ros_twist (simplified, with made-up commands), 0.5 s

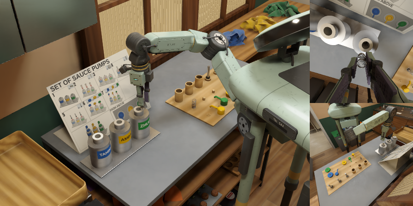R 540 314 202, -1 -1 -100, 61 -79 0, 18. Base. Camera -486 831 1042, 70 -39 -60, -50 -86 -3

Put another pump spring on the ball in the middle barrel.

twist: {linear: {x: -0.009, y: 0.188, z: -0.018}, angular: {x: 0.00, y: 0.00, z: 0.00}}
gripper: {position: 0.015}
cmd_vel: {linear: {x: 0.000, y: 0.000}, angular: {z: 0.000}}
